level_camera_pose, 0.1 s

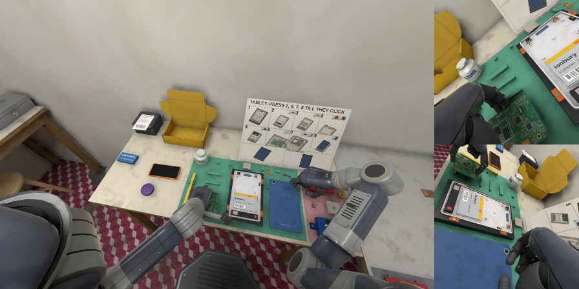R 314 590 252, -1 100 0, -82 -1 58, 7, tips 18 31 107, 18 63 108, 7 43 74, -10 40 66, -22 39 59. L -46 664 228, 0 100 0, -15 0 -99, 68, tips 15 -6 124, 23 -89 125, 6 -88 125, -10 -40 60, -21 -40 54. Base. Camera 696, 0 78 63, 100 0 0
R579647313499600500418499558007t500500500i500500500m500500500r500500500l500500500 L489666307500600500485500401068t500500500i500500500m500500500r500500500l500500500 B500500500

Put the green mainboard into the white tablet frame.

Rr500499499 L491662309500600500485500401053t500491500i500504500m500505500r500500498l500500498
